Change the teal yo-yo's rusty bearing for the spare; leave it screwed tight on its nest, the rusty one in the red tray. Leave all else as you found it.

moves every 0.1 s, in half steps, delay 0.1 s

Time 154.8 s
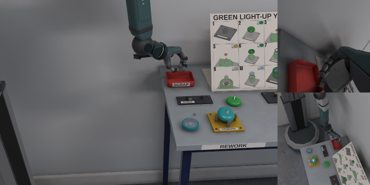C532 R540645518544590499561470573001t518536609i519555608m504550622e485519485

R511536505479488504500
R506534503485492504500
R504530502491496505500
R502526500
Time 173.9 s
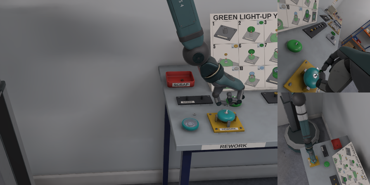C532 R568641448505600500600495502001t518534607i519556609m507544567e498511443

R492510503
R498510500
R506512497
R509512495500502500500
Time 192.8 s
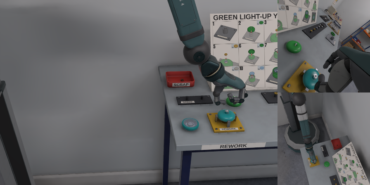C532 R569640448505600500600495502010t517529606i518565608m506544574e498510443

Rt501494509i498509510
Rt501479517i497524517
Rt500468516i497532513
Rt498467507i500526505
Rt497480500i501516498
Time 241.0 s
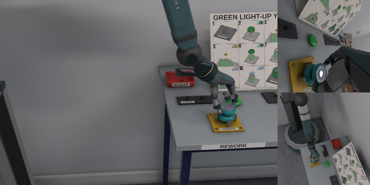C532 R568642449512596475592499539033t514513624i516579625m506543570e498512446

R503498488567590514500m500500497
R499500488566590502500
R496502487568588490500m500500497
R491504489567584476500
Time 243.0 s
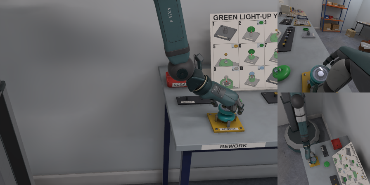C532 R568643449522591536587499451044t515506624i515587626m506544569e498515441

R507496507447438522500m500500505
R505496509450434514500m500500504
R503498510449432508500
R499500510450430500500
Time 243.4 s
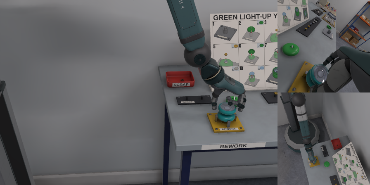C532 R568642449501600507600499492044t515506624i515587626m506544574e498512443

R497500510451432492500
R495502509449432486500
R493504509448434479500
R491506507449440472500
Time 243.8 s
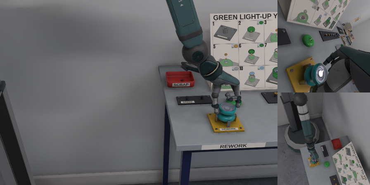C532 R568642449518593468587499549044t515506624i515587626m506544574e498512447

R491506505450446464500
R490508503449452453500
R488510503454460452500
R492506501472478468500
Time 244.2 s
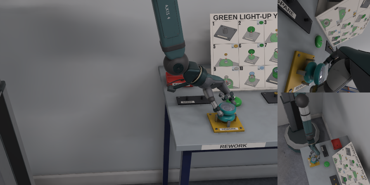C532 R567643450554569453566499575044t515506624i515587626m506544574e497518449

hold
R500500498498498498500
hold
R500500500500500500500
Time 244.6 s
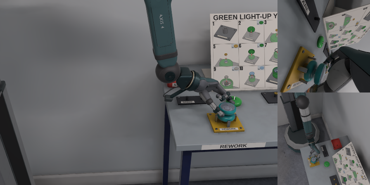C532 R567643450564559451561500579044t515506624i515587626m506544574e495523449

Rt500505500i501496500
R500500500502502502500
R500500500503502504500i500496500
R502500500503502504500t500504500i500495500
R502500500503502504500t500504500i500495500
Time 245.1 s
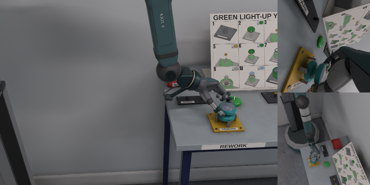C532 R567643450562561451562500578038t515511624i515583626m506544574e495523449

R500498500503502504500t500499500i500495500
R500498500504502502500t500501500i500498500
R500500500504502502500t500506500i500494500m500500499
R502498498507506509500t500512499i501489499m500500497
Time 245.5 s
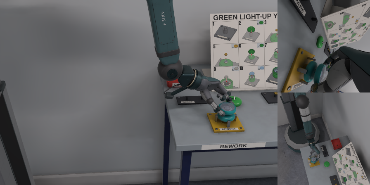C532 R567643450560564451563500577036t515511624i515580626m506544574e496521449

R507494495531524530500t501514499i501488499
R513492496554548549500t501514498i501486498m500500497
R513490494566566551500i501485498m500500497
R511492491568578541500i501486498m500500497
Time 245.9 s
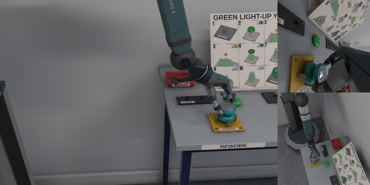C532 R568643449523591466585498552033t514513624i515579626m506544570e498513447

R509496489567586526500t502514499m500500497
R503498488567590514500
R499498488566590502500m500500497
R496502487568588490500
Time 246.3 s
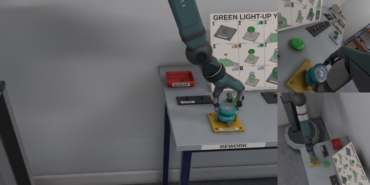C532 R568642449502599510599499488033t514513624i515579626m506544567e498512443

R493504491567584476500m500500497
R489506491571576464500
R489510493570566452500
R489512495567552446500t503514498m500501498
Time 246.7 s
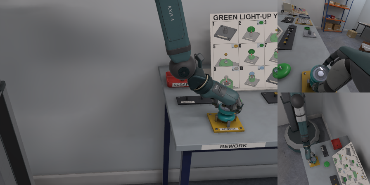C532 R568643448541578547576499435033t514513624i515579625m506544564e496520441

R491508495543530463500
R496502498516510484500
hold
hold
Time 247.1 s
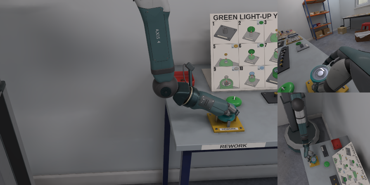C532 R567643448560559554567501426033t514514624i515579625m506545562e494529440

R500498500498498502500t503510499i501489499
Rt501503500i500496500
R500500500498498502500t500499500i500501500
R502498500493496505500t500497500i500503500
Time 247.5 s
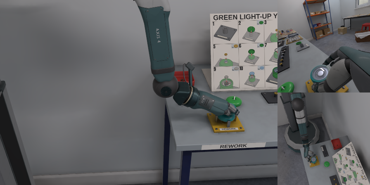C532 R567643448559560554567500426034t514513624i515580626m506545562e494529440

R506496503475484523500t500495500i500505500
R510492503457468541500t500493500i500507500m500499505
R509492505448456542500t501495500i500504500m500499506
R509492505447448538500t501498500m500500506
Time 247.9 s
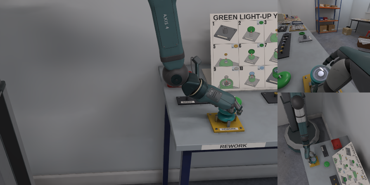C532 R568643449531585542582499442044t514507624i515587626m506544566e497517441

R507494507446442530500m500500506
R507494507447438522500m500500506
R505498509448434514500
R503498510449432506500
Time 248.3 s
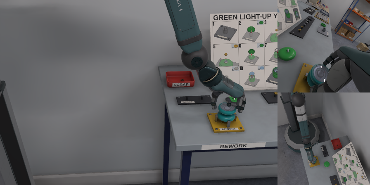C532 R568642449502599512599499486044t515506624i515587626m506544573e498512443

R499498510450430500500
R499500510450432494500
R495502509451434486500
R491504509450434480500
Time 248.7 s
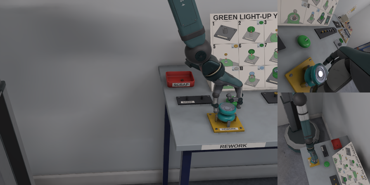C532 R568642449510597476593499537044t515506624i515587626m506544574e498512446

R491504507449438472500
R491506505448444461500
R490508503449452453500
R490510503454462452500
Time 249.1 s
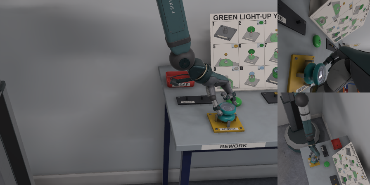C532 R568643450550574454569499572044t515506624i515587626m506544574e497518449

R494506501472478468500
hold
hold
R500500500500500500500
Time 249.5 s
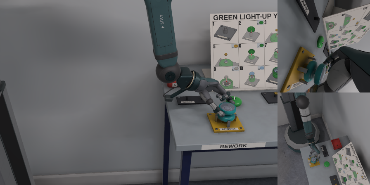C532 R568643450563560451561500579044t515506624i515587626m506544574e495523449

Rt500505500i500496500
R500500500502500502500
R500500498501502504500i500496500
R500500498503502504500t500504500i500496500
R500500500503502504500t500504500i500496500
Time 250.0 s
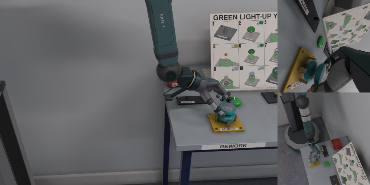C532 R568643450562562451562500578037t515511624i515582626m506544574e495523449

R500498500503502504500i500495500
R500498500503502504500t500501500i500498500
R500500500504502502500t501506499i501493499m500500499
R500498498507506507500t501512499i501489499m500500497
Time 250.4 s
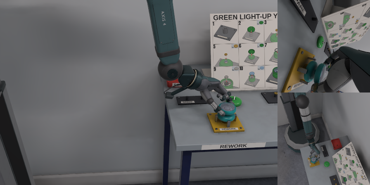C532 R568643450559564451563500577035t515512624i515580626m506544574e496521449

R507494495531524530500t501513499i501488499
R513492496554548549500t501514499i501486498m500500497
R513490494566566551500i501485498m500500497
R511492491568578541500i501486498m500500497
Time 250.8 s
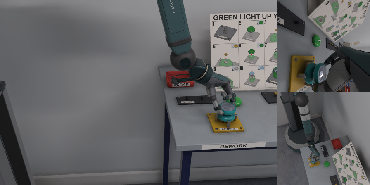C532 R568643449523591466585498552033t514513624i515579625m506544570e498513447

R507496489567586526500m500500497
R503498488567590514500
R499500490566590502500t502514498m500500497
R496502487566588490500
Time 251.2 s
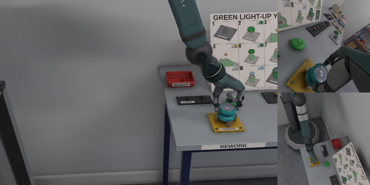C532 R568642449501600504600499497033t514513624i515579625m506544567e498512444

R493504489567584476500t503514498m500500497
R491506491571576464500
R489510493570566452500
R489512495567552446500t503514499m500501499
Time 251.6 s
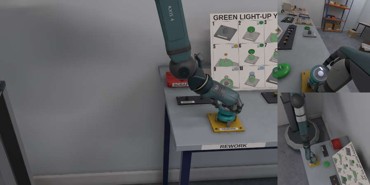C532 R568643448535583544580499440033t514513624i515579625m506544564e497516441

R491506495543528461500
R496502498
R500500500502502496500
hold
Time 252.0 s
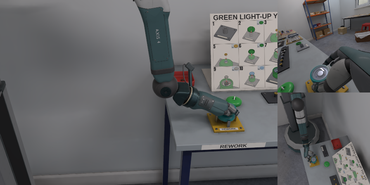C532 R567643448560560554567500426033t514514624i515579625m506545563e494529440

hold
R502500500498500502500t502510499i501489499
R502500500498498502500t501503500i500496500
R500498500498498502500t500499500i500501500
R502498500493496505500t500497500i500503500
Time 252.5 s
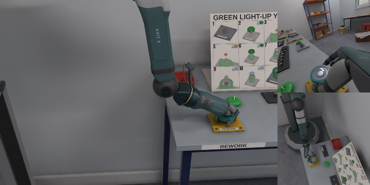C532 R567643448559560554567500426034t514513624i515580625m506545563e494529440

R506496503475484523500t500495500i500505500
R510492503457468539500t501493500i501507500m500499505
R510492503448456542500t501496500i500504500m500500506
R509494505447448538500i500502500m500500506
